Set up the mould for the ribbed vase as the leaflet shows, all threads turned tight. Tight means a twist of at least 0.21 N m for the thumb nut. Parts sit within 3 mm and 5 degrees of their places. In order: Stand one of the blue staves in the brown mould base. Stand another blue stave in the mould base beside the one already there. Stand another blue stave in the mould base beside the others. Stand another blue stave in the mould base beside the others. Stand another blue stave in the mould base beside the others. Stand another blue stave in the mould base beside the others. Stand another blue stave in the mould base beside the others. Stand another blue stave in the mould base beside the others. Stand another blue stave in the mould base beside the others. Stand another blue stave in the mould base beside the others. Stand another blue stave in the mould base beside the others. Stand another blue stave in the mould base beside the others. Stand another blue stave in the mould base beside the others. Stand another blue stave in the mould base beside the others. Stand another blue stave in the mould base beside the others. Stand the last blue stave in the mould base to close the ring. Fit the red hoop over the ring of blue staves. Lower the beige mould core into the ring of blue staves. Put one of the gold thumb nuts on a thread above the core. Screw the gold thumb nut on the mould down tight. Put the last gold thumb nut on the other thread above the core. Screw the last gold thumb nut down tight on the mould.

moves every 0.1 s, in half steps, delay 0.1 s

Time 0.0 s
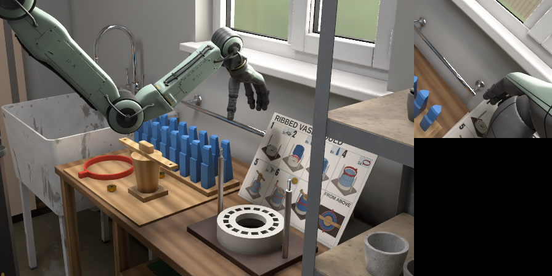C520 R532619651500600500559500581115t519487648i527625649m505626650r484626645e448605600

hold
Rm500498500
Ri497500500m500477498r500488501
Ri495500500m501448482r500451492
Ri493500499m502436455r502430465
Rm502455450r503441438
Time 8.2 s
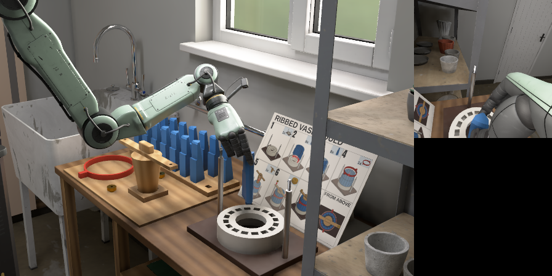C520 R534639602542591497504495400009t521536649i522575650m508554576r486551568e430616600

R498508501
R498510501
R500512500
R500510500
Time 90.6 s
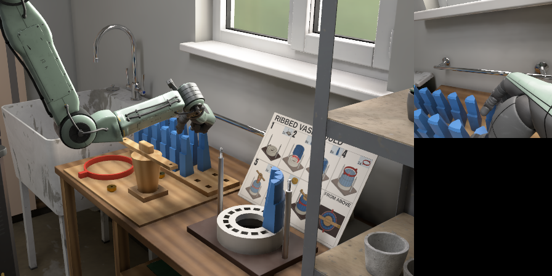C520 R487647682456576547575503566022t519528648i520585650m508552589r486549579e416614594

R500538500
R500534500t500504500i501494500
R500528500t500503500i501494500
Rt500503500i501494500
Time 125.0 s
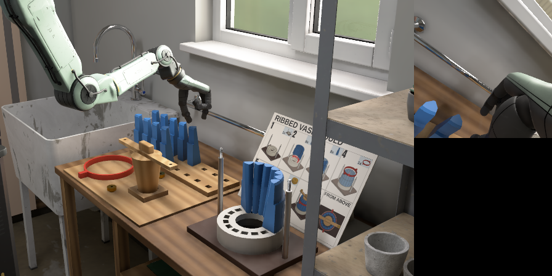C520 R494641701510599496584494553022t519527648i520585650m508552590r486548579e414594615

R493522520500488500500
R498514508503494501500
R499504503
hold
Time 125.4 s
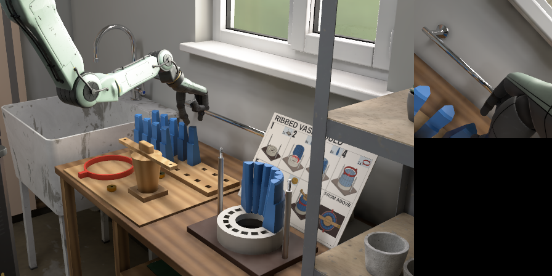C520 R492645707510599497577494564022t519527648i520585650m508552590r486548579e415593616

hold
R502516499
R503532501498502501500t500501500i500498500
R501540502t500504500i500495500
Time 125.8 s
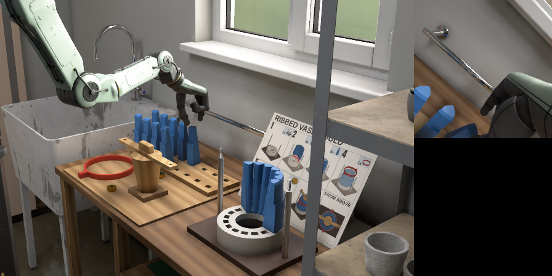C520 R492646707510599498577494564022t519527648i520585650m508552590r486548579e415593616

R500540500
R499536498t500504500i500495500
R499526498t500503500i500495500
R497514499t500503500i501495500
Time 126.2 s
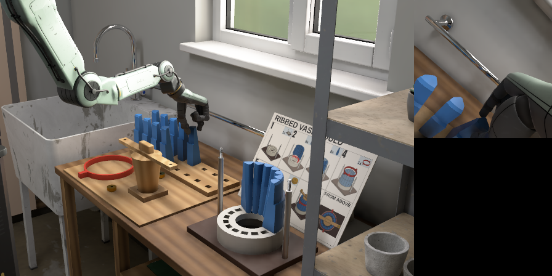C520 R492655707510599497577494563016t519531648i520580650m508552590r486548579e415593617

Rt500503500i501495500
R500500500t500503500i501494500
Rt500502500i500496499
Rt501510498i501490497m500500497r500500498
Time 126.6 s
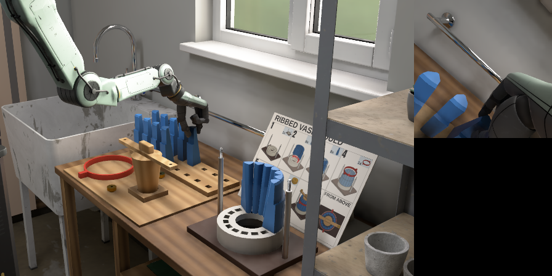C520 R492656707510599497577494563011t519533649i521576651m508552590r486548579e415593617

Rt502518495i503483494m500499496r500500496
Rt502520494i503482494
Rt502521494i503480493m500500496r500500496
Rm500500496r500500497
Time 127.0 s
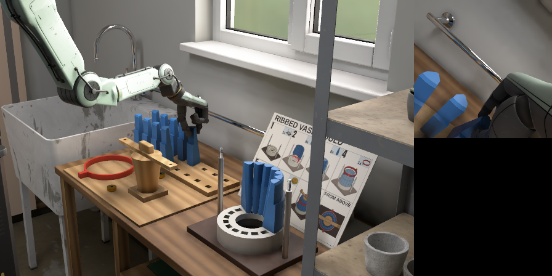C520 R492657707510599497577494563009t520535648i521574650m508551586r486549576e415593617

R500498500m500500496r500500497
R500490500m500500496r500501497
R500478500
R500472500m500500496r500501497
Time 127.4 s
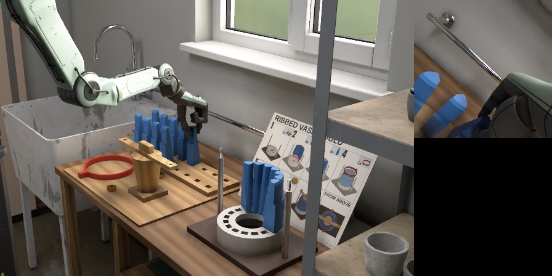C520 R492656707510599497577494563009t519535648i521574650m508552581r486549572e415593617

R499470498
R500468493500502500500m500501497r500501497
R503470485500506500500
R505474465499512498500
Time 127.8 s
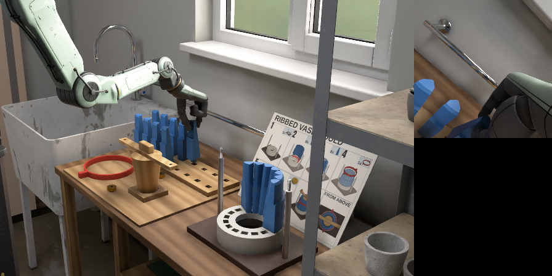C520 R492650707510599497578494563009t519535648i521574650m508552577r486550569e415593616

R505478441499520498500m500501499r500501499
R505478418500530500500
R509476404500536500500
R511478396497538499500
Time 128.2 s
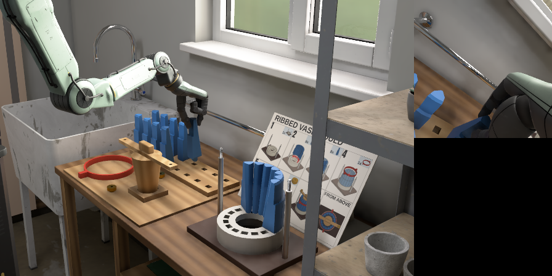C520 R493644695510599496586493550010t519535648i521574650m508554576r486551567e411597609

R510480394497538499500
R510480394497538499500
R510480394497540499500
R510480392498540501500
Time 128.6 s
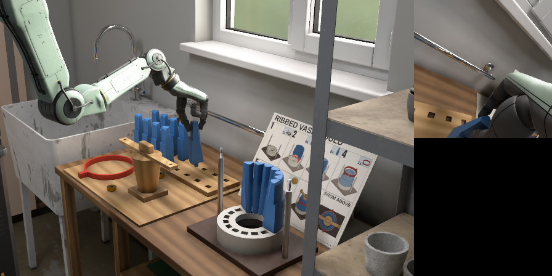C520 R494640671509599493597493524010t519535648i521574650m508554576r486551567e405600600

R510480392498538501500
R511480393496540500500
R511480393496540500500
R513482392496540500500
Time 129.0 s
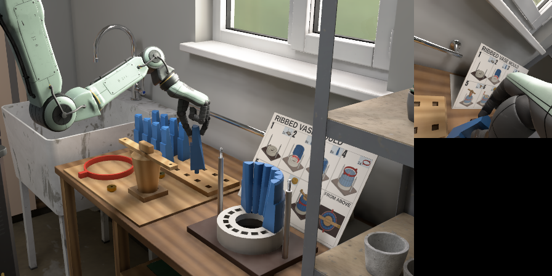C520 R496635648506599491600493495010t519535648i521574650m508554576r486551567e402602593

R516484393497540499500
R521486395497540499500
R528490393497542499500
R540496398498544501500
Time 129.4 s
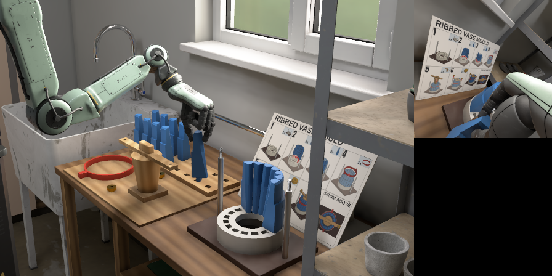C520 R499632624503599489594493465010t519535648i521574650m508554576r486551567e401603589

R551504405498544501500
R563512421498544501500
R571520440498542501500
R570522461499538498500
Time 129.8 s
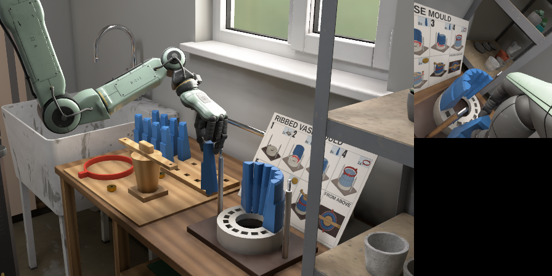C520 R509633604498599489577495437010t519535648i521574650m508554576r486551567e409601590

R563522481499532498500
R549520497499524498500
R533514504499516498500
R520510507499510498500
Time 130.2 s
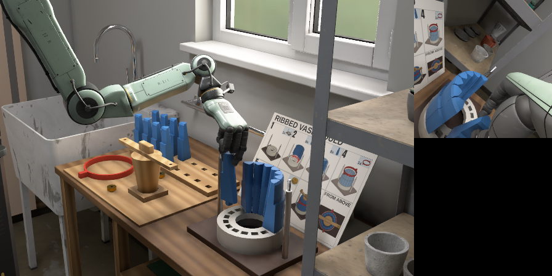C520 R522638598495599490560495420010t519535648i521574650m508554576r486551567e424596594

R513504506501506497500
R506502503
hold
hold
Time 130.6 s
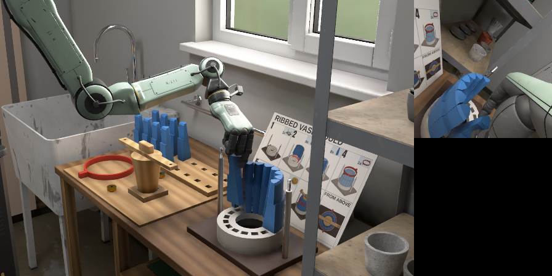C520 R526639599496599490555494417010t519535648i521574650m508554576r486551567e428594596

hold
R503500501500506500500
R506500503500512500500
R509500504500514500500
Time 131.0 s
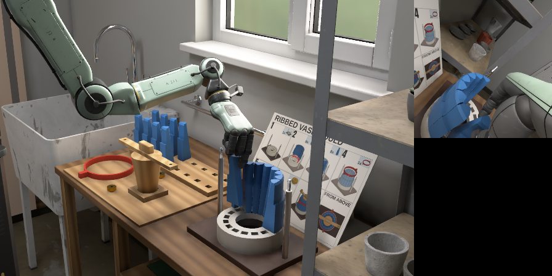C520 R526640599496599490554494416010t519535648i521574650m508554576r486551567e429594596

R508502502500514500500
R505502501500514500500
R506500503502512499500
R504504502502508499500
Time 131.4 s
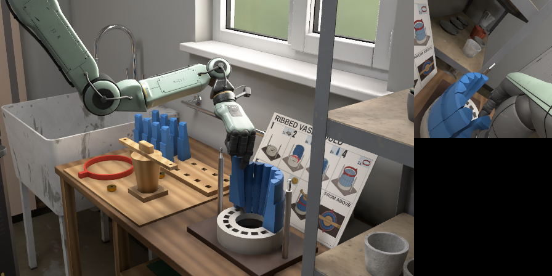C520 R527640600495599491544494410010t519535648i521574650m508554576r486551567e433591598

R500508500
R500510500
R500508500
R500508500
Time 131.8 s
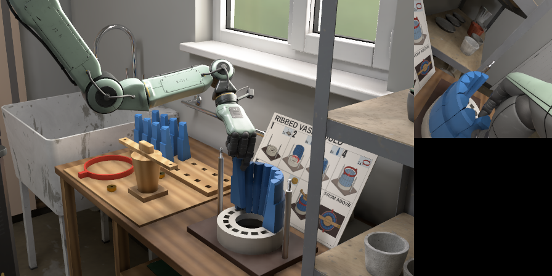C520 R528642600495600492541494409010t519535648i521574650m508554576r486551567e435591599

R500508500
hold
R500500500
hold
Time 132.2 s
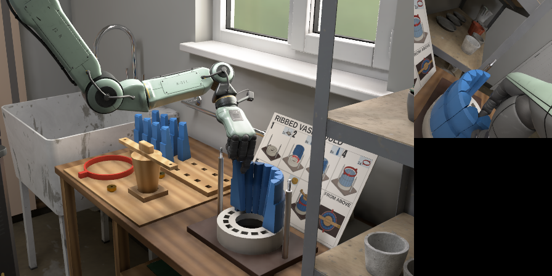C520 R528644600495600492541494409010t519535648i521574650m508554576r486551567e435591599

hold
R498508501
R498516501t502516496i502485496
R500512500t501505499i501495499
R500504500t500499500i500500499
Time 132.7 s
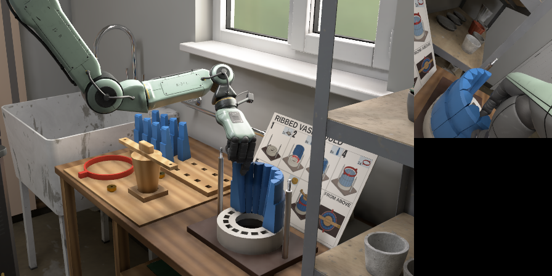C520 R528645600495600492541494409010t519535648i521574650m508554576r486551567e435591599

R500502500i500500499
R500500500t500499500i500501500
R500486500t500499500
R500472500t500497500i500502500
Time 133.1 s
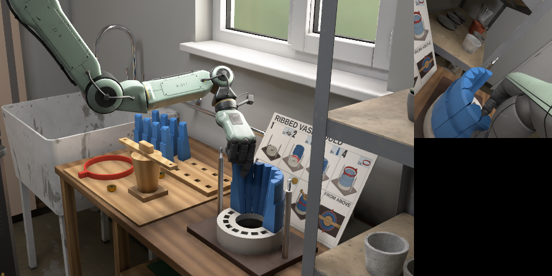C520 R528646600495600492541494409013t519533649i521576650m508554576r486551567e435591599

R499466498t500494500i499507500m500499503r500499504
R497464502i499508500m500500505r500499506
R493464511498494501500t500498500m500497507r500499507
R487466526498488504500m500499509r500499507
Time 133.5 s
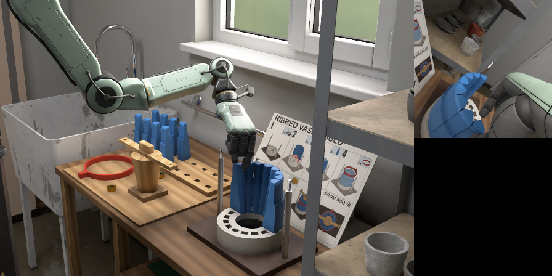C520 R528639600495600492541494409021t519528649i520583650m508553579r486550571e435591599

R475476545495478508500m500498505r500499506
R466484564493468509500m500500503r500499504
R456492579492462510500m500501502r500499502
R450496588490458511500m500501502r500499501
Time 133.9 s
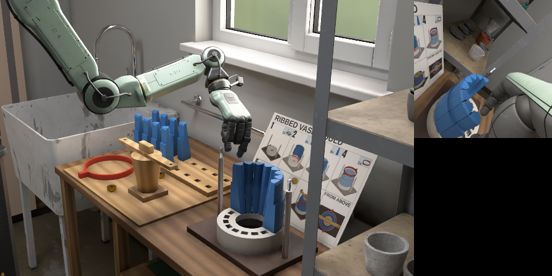C520 R523633610493599487556494417021t519528649i520585650m508551586r487549578e431592601

R447504591490456511500m500501502
R449506590490456511500m500501502
R449506590490456511500
R447508591489456509500
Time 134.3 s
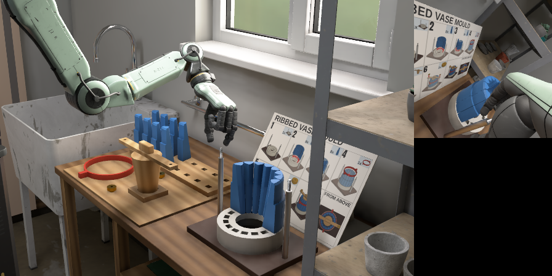C520 R512633629491597476580493441022t519528649i520585650m508552589r487548579e422594606

R445510593488456507500
R445510593488456507500
R445510593487456505500
R445510593486456504500
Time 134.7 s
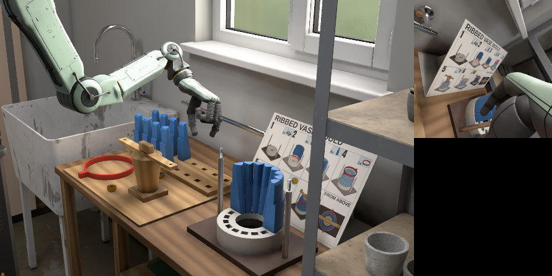C520 R500635649496593464596494472022t519528649i520585650m508552589r487548579e416595611

R444510591488456503500
R444508591487456501500
R444508591486456499500
R444510591487456498500
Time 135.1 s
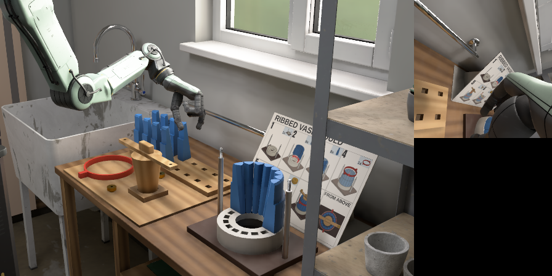C520 R489637669508588454600494506022t519528649i520585650m508552589r487548579e410595616

R443512589487456498500
R442512587487456498500
R446512585488458495500
R448514582490460494500
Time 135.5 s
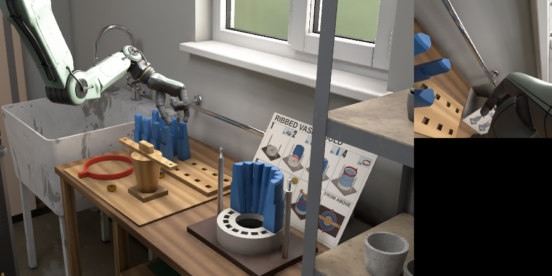C520 R477639689526582450592495540022t519528649i520585650m508552589r487548579e404593622

R456516568492466495500
R466518553495472496500
R478522534499482498500
R490522518500490500500
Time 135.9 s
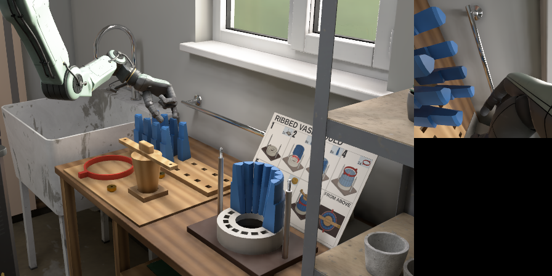C520 R468642705543577453578495563022t519528649i520585650m508552589r487548579e400591627

R497514506500496500500
hold
hold
hold
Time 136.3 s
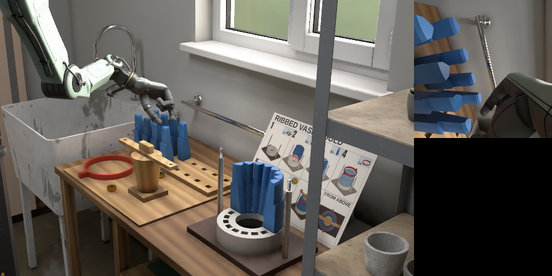C520 R466645708545576454575495566022t519528649i520585650m508552589r487548579e400591628

R502514499
R502532499500498500500t500502500i500497500
R502540499t500505500i500494500
R500538500
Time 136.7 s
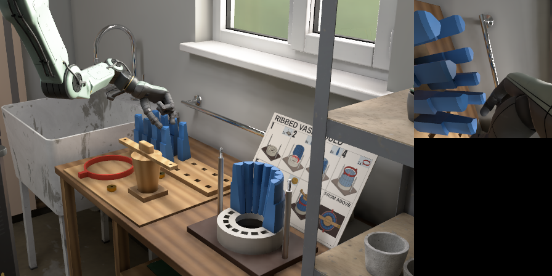C520 R467650707546576454574495567020t519529649i520584650m508552589r487548579e400591628

R500532500t500504500i500494500
R500526500t500504500i501494500
R500514500t500504500i501494500
Rt500501500
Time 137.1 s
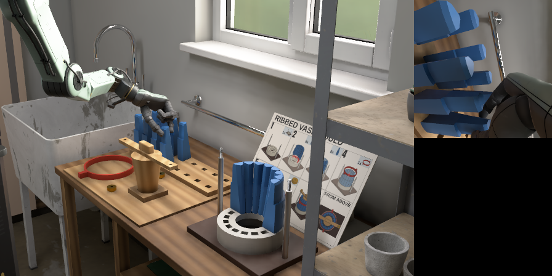C520 R467657707546576454574495567012t519534649i521577651m508553589r487548579e400590629

Rt501507498i501492497m500500499r500500499
Rt502515496i502485495m500500496r500500497
Rt503521494i503480493r500500496
Rm500500496
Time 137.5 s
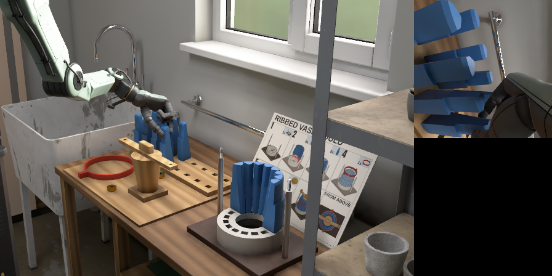C520 R467657707546576455574495567010t519535649i521574650m508553587r487548577e400590629

Rm500500496r500500497
Rm500500496r500500497
Rm500500496r500500497
R500498500t503521494m500500496r500501497
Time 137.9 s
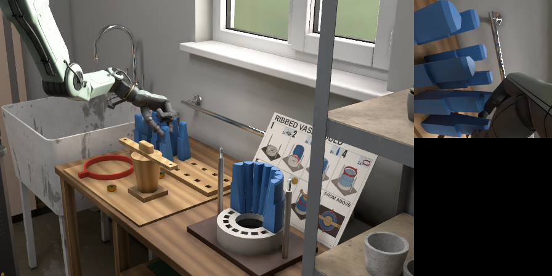C520 R467657707546576455574495567009t519535649i521574650m509553582r487548573e400590629

R500490500m500500496r500501497
R500480500
R500472500m500501497r500501497
R501470497
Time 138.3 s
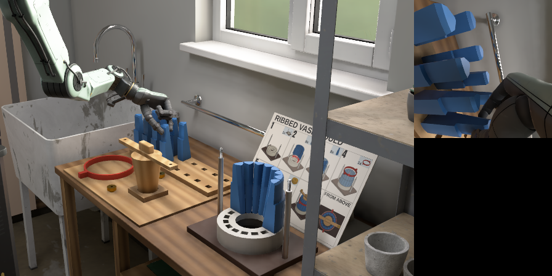C520 R467654707546577455574495567009t519535649i521574650m509553578r487549570e400591629

R503472494
R505474485500498500500r500502499
R512478465500492500500
R521484446500486500500
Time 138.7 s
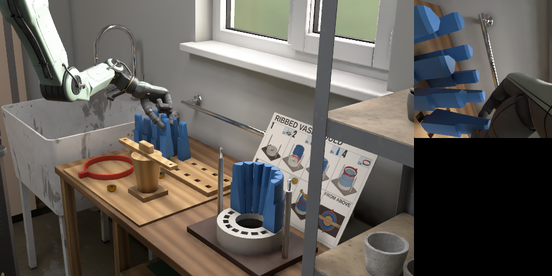C520 R468648705546577456573495568010t519535649i521574650m509554576r487551568e400592626

R528488425501482502500
R534488412501478502500
R536490404500476500500
R539490401500474500500
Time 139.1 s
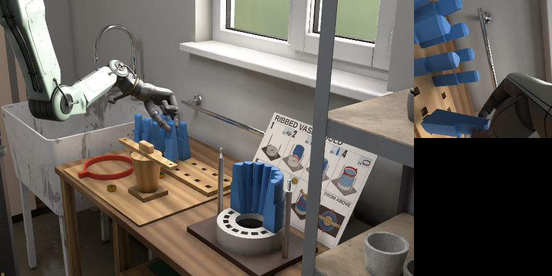C520 R474645688551578464562496578010t519535649i521574650m509554576r487552567e398600606

R539490401501474502500
R539490401500476500500
R538492403500476500500
R535492410500478500500
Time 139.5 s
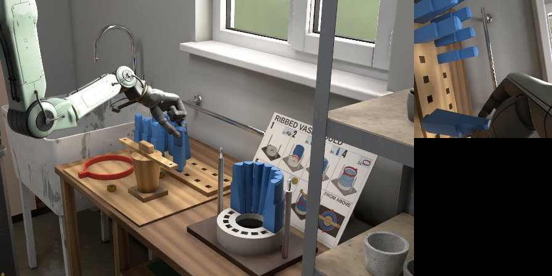C520 R483643667557578475545495589010t519535649i521574650m509554576r487552567e391604584

R532492416500480500500
R529494420500480500500
R529494423499482498500
R527494424497482499500
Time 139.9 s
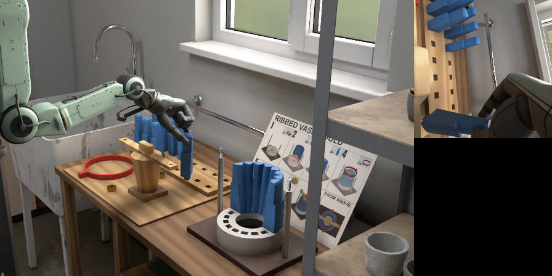C520 R490642648560579485531495595010t519535649i521574650m509554576r487552567e383604575

R525494425498482501500
R525496425498482501500
R525494425499482498500
R525494425499482498500
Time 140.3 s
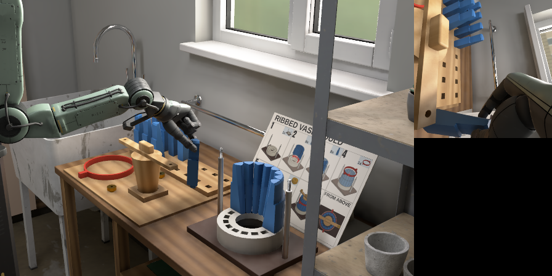C520 R495640632561579494517495598010t519535649i521574650m509554576r487552567e378603576

R527494424499482498500
R530496422500482500500
R533496418498480501500
R541498411497478499500
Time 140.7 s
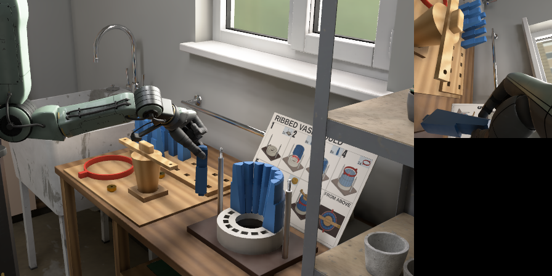C520 R501639615562578503502494600010t519535649i521574650m509554576r487552567e382604579

R550498408497478499500
R557500408498478501500
R564500411498478501500
R572502418499480498500
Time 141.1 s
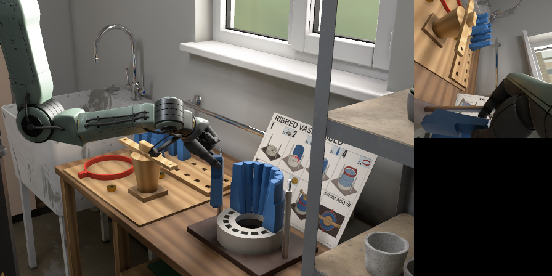C520 R512639595562577514485494599010t519535649i521574650m509554576r487552567e399603577

R575502423499482498500
R572500430498482501500
R566500435498484501500
R560502444497486499500
